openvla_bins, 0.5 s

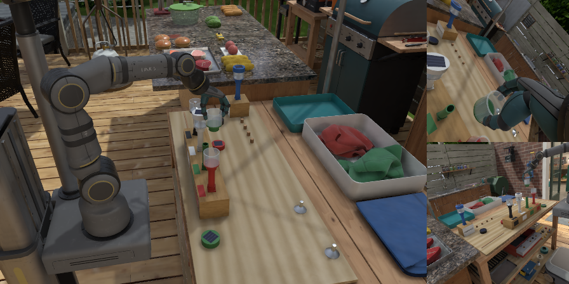R 1 -86 1104, 0 84 54, 90 -23 36, 44, tips 12 12 104, 20 69 106, 6 69 105. Base. Camera 872, 0 -84 -55

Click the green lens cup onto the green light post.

111 145 167 127 129 128 92 128 128 128 128 128 128 128 128 128 128 128 128
